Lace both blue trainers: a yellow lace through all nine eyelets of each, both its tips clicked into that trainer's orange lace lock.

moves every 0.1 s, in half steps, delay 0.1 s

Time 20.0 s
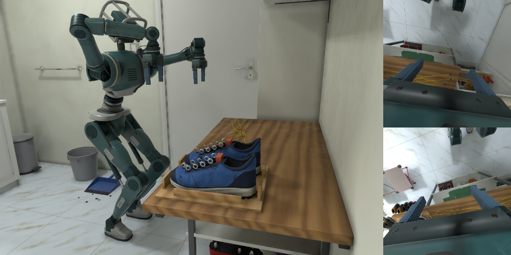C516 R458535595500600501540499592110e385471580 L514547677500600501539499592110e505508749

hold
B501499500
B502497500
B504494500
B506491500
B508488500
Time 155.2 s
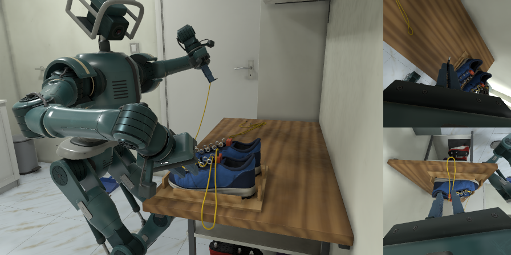C516 R496562398541566563409530528016e413530408 L521529550547586480516469406004e513510627

R474508508490502505500 L466406442500540474500e503438460
R469510510490504507500 L463410436502540474500e497432454
R465512513489504509500 L463414432502540472500e491432459
R461514515487504509500 L463414430502542472500e491442455
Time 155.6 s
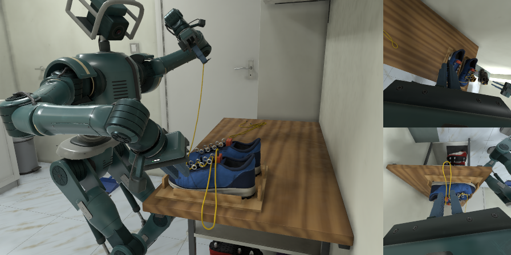C516 R491563400539572557408528528016e405529407 L514509537555576466482471406004e514496619

R459512515485504509500 L461416431502542472500e494452450
R459512513485504509500 L459418429502542472500
R461512513487504509500 L457420427502542472500
R465512513489504509500 L452426423502544474500
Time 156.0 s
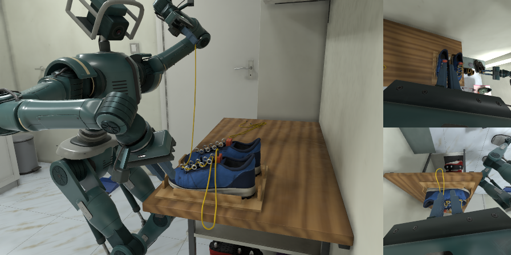C516 R483566404536580548407524528016e395527407 L506491523557566450450480416004e512484608

R471508510490504507500 L448434419502542476500
R476506508492502505500 L442444416502542478500
R482506505494500504500 L438454414505540480500
R490504503496500504500 L436466412505538484500
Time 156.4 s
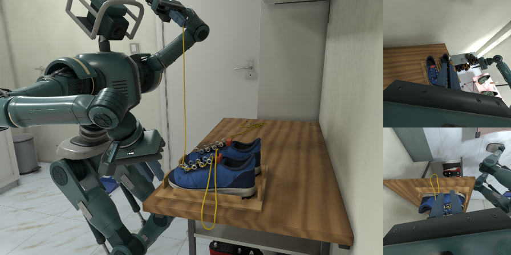C516 R476568406533585541407522529016e388526407 L494477506550558435424493435004e510477595

L432476411505538486500
L430480411507536485500
L431482409507536485500
L435486406507536485500
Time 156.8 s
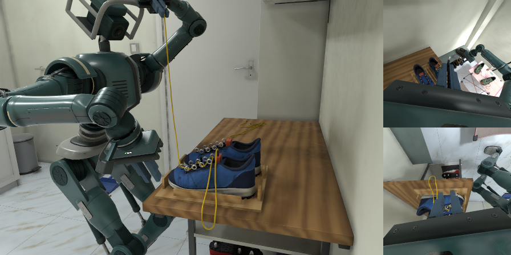C516 R475569406531586540406520529016e387526407 L480471487537556426409505458004e505472578

L443490404507534485500
L455496399507532483500
L466502394505530480500
L476508391504528478500
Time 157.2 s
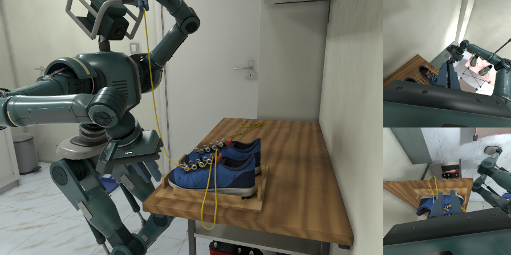C516 R475569406531586540406520529016e387526407 L467469464523558422403520486004e496470557

L482514393505526480500
L487530403507522481500
L494548418509520485500
L502570442509514491500
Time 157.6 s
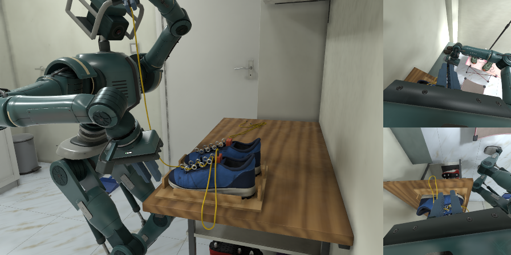C516 R475569406531586540406520529016e387526407 L463473443518559421406534504004e487474543

L507590463512510495500
L511604483514506499500
L514610493516502503500
L516612497516502505500
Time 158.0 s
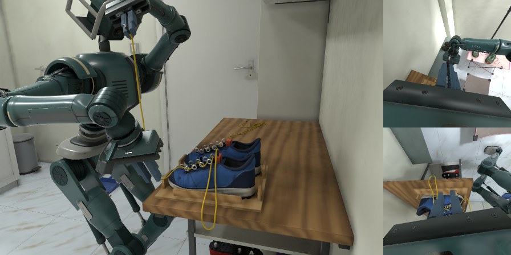C516 R475569406531586540406520529016e387526407 L464490436514564425408536513004e490480539

L514614497516502505500
L514612497516502503500
L514612495516502503500
L514612495516502503500
